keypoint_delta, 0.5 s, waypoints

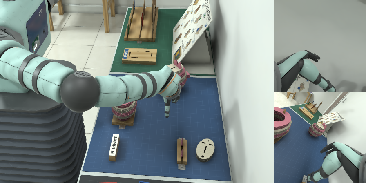R 105 747 881, 2 100 0, 43 -1 90, 50, tips 12 -3 104, 13 82 105, 6 37 62. L 55 360 1288, 22 44 -87, -97 17 -16, 81, tips 13 10 103, 18 -89 104, 3 -89 105. Base. Camera 877, -1 61 79, 100 2 0

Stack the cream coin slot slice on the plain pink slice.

R548510457453497556504497499t500500500i500499501m500500500 L500500500500500500500500500 B500500500
